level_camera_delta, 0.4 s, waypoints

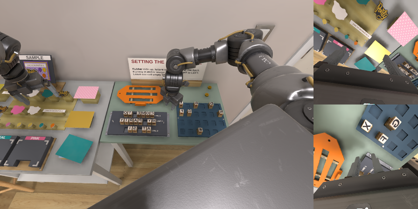R 73 651 439, 0 100 0, 71 0 -71, 33. L -517 512 388, 0 100 0, 92 0 39, 110. Base. Head -28 55. Camera 717, 0 82 57, 100 0 0

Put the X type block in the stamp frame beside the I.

R560502535500580499500 L500500500 B500500500
